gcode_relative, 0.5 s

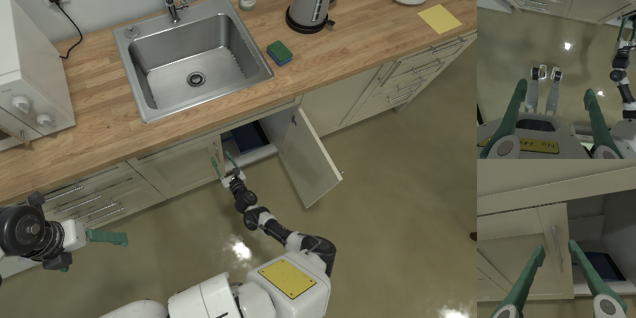R 644 -470 478, 97 7 -25, 7 -100 0, 52. L 362 -69 928, -7 0 -100, 0 -100 0, 124. Camera 202 -369 1571, 34 -15 -93, -40 -92 0

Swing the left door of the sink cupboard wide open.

T1 G91 G1 X32.1 Y3.0 Z-8.4
T2 G91 G1 X0.1 Y0.1 Z0.0
